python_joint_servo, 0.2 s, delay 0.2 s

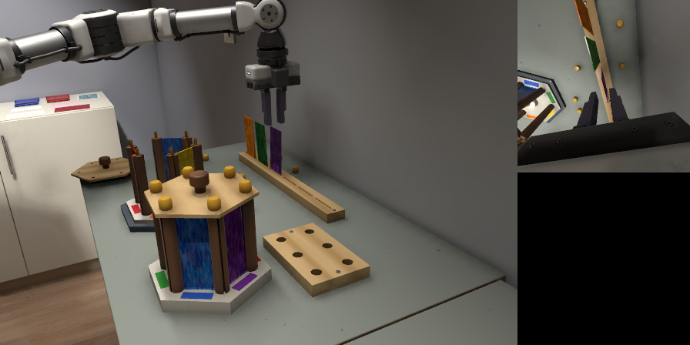R joints -47 97 90 70 83 93 58, 853 124 148, -1 0 -100, 99 14 -1, 22. Torso joints 624. Base. Camera 551 -798 388, 25 90 -35, 96 -29 -5
arm.servo_j([-0.812, 1.698, 1.565, 1.219, 1.452, 1.626, 1.019])
arm.gripper.move(0.022)
torso.move(0.624)
base.move(0.000, 0.000, 0.000)

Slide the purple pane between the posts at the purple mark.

arm.servo_j([-0.824, 1.661, 1.593, 1.243, 1.482, 1.581, 1.000])
